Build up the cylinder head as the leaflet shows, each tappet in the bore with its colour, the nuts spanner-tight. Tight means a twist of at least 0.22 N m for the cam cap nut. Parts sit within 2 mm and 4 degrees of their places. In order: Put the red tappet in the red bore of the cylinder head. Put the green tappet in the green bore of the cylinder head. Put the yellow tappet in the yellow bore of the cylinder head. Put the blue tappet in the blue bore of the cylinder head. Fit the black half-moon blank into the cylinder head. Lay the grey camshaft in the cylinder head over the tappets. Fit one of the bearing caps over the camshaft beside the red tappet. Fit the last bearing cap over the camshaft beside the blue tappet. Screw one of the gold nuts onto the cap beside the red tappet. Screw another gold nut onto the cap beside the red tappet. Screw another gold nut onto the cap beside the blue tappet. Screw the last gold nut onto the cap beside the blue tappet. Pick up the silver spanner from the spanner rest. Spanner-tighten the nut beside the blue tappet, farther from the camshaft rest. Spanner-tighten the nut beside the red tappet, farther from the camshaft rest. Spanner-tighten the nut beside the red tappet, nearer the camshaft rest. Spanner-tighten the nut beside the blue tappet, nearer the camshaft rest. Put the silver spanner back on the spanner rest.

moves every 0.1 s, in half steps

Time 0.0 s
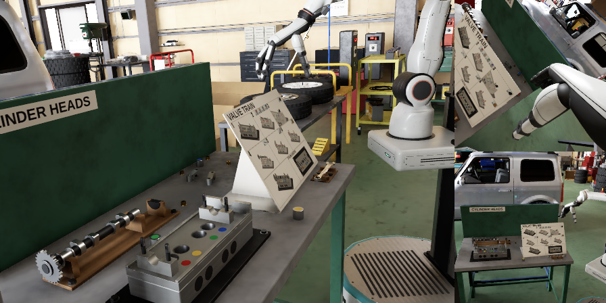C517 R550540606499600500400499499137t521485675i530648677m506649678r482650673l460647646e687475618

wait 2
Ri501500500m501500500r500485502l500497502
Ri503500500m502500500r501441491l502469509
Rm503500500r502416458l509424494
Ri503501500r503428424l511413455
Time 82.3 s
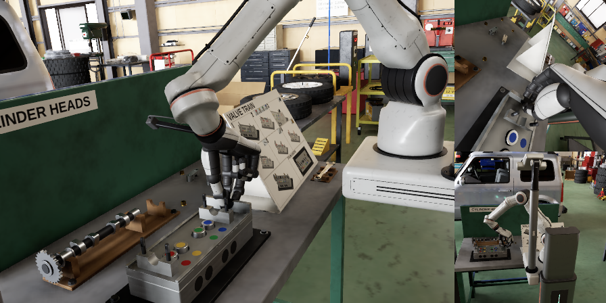C517 R495593464501600499549501587012t521549676i534582678m508582678r486560580l469560573e559467467

hold
Rt501514496i498492497m500494497r500501500
Rt500505499i499497499m500498499
Rt500499500i500501500m500501500r500499500
Rt500499500i500501500m500501500r500499500
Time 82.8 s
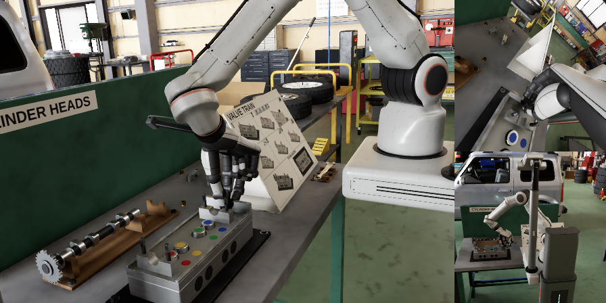C517 R495593464501600499549501587015t521547677i534583678m509584678r486560580l469560573e559467467

Rt500498500i500502500m500502500
Rt501498500i500502500m500502500
Rt501495500i500507500m500506500r500500502l500499502
Ri500506500r500497504l500500504
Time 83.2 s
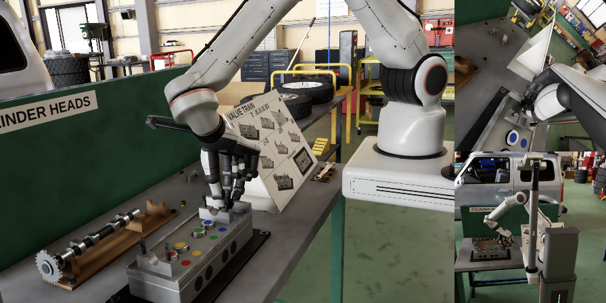C517 R495593464501600499549501587023t522544677i534588678m509588678r486559581l469559574e559467467

Rt500498500i500504500r500498508l500498505
Rl501497508
Rr500500504
Rr500500503l501500504
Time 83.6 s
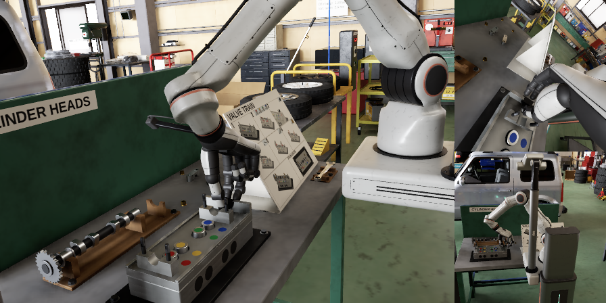C517 R495593464501600499549501587026t522543677i534590678m509590678r486557588l469556582e559467467

Rr500500503l501500503
R503490501
R503480501r500500503
R503476501r500500503l500499501
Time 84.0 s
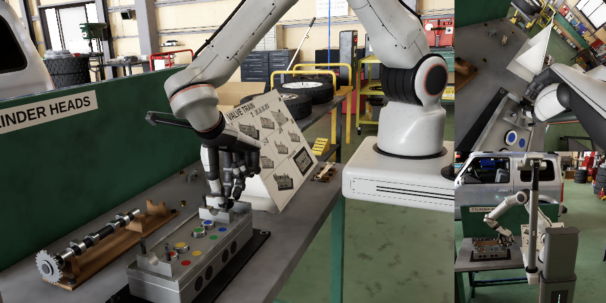C517 R495590464501600499549501587026t522543677i534590678m509590678r486557592l470556584e560466467

R502478499
R502484499
hold
hold
hold
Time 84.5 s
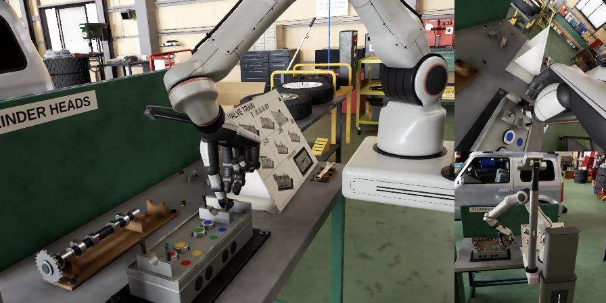C517 R495588464501600499549501587026t522543677i534590678m509590678r486557594l469555585e561465468

hold
hold
R495498493495500504500
R490496482490500508500
R491496480491502510500
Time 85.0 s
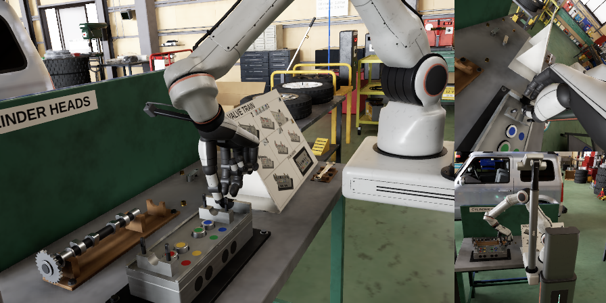C517 R493588462498600495549505587026t522543677i534590678m509590678r486557594l469555585e562464468

R492500484492500507500
R497504491495500504500
R499508498
hold
